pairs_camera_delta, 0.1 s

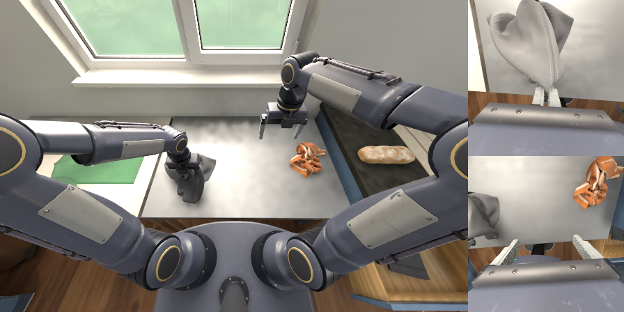R 156 -73 549, 0 57 82, 100 0 0, 110. L -182 68 649, 0 52 86, 100 0 0, 6. Base. Head 0 55. Camera 1110, 0 -57 -82

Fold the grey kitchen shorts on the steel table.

R: position x=+0 y=+0 z=+0 | L: position x=+3 y=-31 z=-26 rotation rx=+1.3 ry=+0.0 rz=+0.0 grip=+1 | head pan=-0.1 tilt=+0.0
